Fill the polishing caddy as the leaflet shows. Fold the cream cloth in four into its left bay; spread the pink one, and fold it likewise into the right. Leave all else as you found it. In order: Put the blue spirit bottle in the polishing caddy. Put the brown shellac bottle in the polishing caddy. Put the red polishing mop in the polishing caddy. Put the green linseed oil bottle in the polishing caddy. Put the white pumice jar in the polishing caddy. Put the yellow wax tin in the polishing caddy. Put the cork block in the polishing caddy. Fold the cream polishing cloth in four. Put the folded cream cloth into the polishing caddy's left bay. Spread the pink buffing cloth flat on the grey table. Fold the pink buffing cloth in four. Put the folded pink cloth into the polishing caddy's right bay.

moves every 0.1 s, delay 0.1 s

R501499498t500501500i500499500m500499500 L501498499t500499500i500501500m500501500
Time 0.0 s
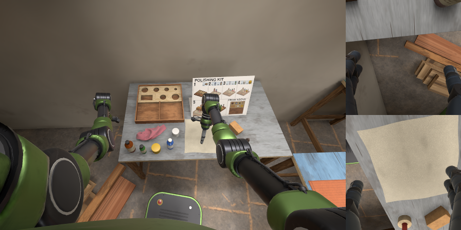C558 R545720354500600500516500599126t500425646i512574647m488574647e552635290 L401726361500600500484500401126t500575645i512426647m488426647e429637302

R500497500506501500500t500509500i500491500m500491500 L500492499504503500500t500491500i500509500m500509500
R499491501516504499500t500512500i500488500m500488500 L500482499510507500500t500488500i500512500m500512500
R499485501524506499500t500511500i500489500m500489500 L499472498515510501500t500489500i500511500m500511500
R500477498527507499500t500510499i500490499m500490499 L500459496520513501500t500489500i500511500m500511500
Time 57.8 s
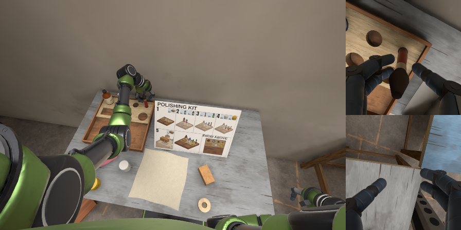C558 R624680250510598485511484402053t500464646i512534646m488534646e540654231 L456691396495600502598505518027t500522645i512478646m488478646e444637306

L488441487502499501500
L476452474504498501500
L463472460506496501500
L454490451507495501500
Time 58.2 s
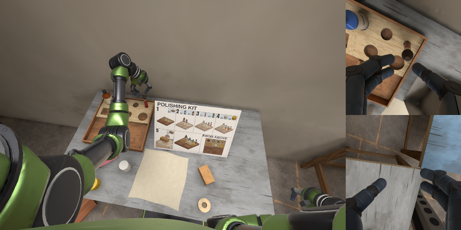C558 R624680250510598485511484402053t500464646i512534646m488534646e540654231 L453671393494600504598505519027t500522645i512478646m488478646e443638304

L450502446507494502500
L448506444507494502500
L448506444508495502500
L449507445508495502500
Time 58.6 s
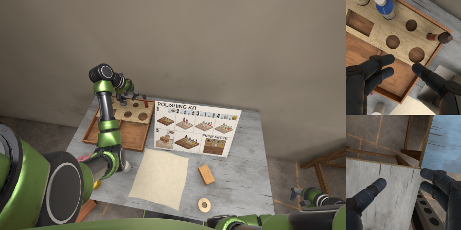C558 R624680250510598485511484402053t500464646i512534646m488534646e540654231 L436669376492599513596504526027t500522645i512478646m488478646e439648286

L449507445508495502500
L449506445508494502500
L450506446508494502500
L454505449507495502500
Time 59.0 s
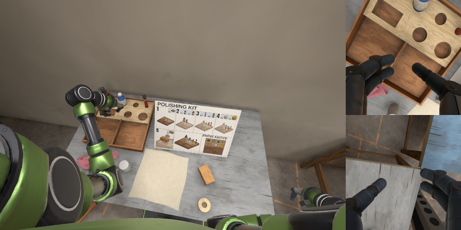C558 R624680250510598485511484402053t500464646i512534646m488534646e540654231 L418672357489597523595503532027t500522645i512478646m488478646e439653267

L462505459506496502500
L472503470504497501500
L484502483502498501500
L493501492
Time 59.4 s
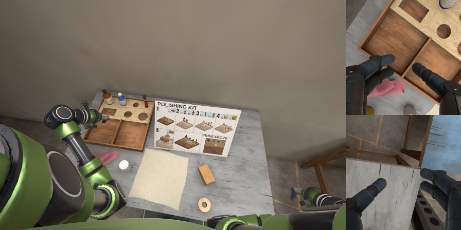C558 R624680250510598485511484402053t500464646i512534646m488534646e540654232 L404673343486594531593501537027t500522645i512478646m488478646e442655256

hold
hold
hold
B500499500
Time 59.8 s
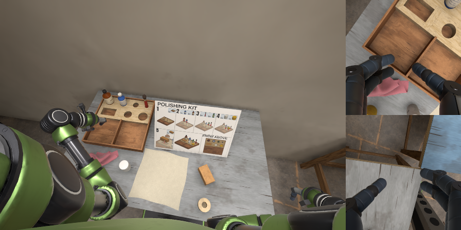C558 R624680250510598485511484402053t500464646i512534646m488534646e540654232 L402674341486594531592502538027t500522645i512478646m488478646e443655255

B500491500
B499477500
B498462499
B497453499
